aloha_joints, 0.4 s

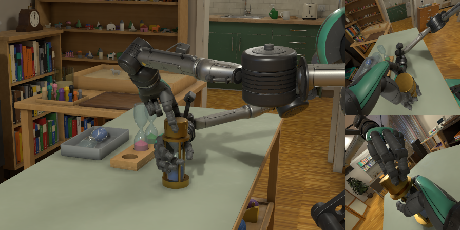R joints 32 47 -37 86 140 -55 -16, 486 -109 84, -39 90 -19, 91 41 7, 21, tips 15 28 123, 21 81 126, 3 47 125, -13 63 121, -28 70 109. L joints 95 -3 -84 44 123 -78 -41, 503 -142 158, -38 2 -93, 2 100 1, 50, tips 14 -13 125, 24 -79 126, 6 -78 126, -10 -43 56, -22 -42 51. Torso joints 214. Base. Camera 522 1044 477, -1 -97 -24, -100 1 1
[1.660, -0.046, -1.474, 0.773, 2.151, -1.370, -0.713, 0.52, 0.014, -0.013, 0.125, 0.024, -0.079, 0.126, 0.006, -0.078, 0.126, -0.010, -0.043, 0.056, -0.022, -0.042, 0.051, 0.561, 0.823, -0.648, 1.496, 2.441, -0.958, -0.275, 0.22, 0.015, 0.028, 0.123, 0.021, 0.081, 0.126, 0.003, 0.047, 0.125, -0.013, 0.063, 0.121, -0.028, 0.070, 0.109, 0.214, 0.000, 0.000, 0.000]

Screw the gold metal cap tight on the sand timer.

[1.694, 0.156, -1.561, 1.131, 2.094, -1.066, -0.316, 0.58, 0.015, -0.011, 0.125, 0.024, -0.081, 0.125, 0.006, -0.081, 0.126, -0.011, -0.042, 0.056, -0.022, -0.042, 0.051, 0.536, 0.829, -0.636, 1.515, 2.445, -0.921, -0.280, 0.06, 0.014, 0.036, 0.122, 0.021, 0.081, 0.126, 0.005, 0.035, 0.117, -0.013, 0.063, 0.121, -0.028, 0.070, 0.109, 0.215, 0.000, 0.000, 0.000]
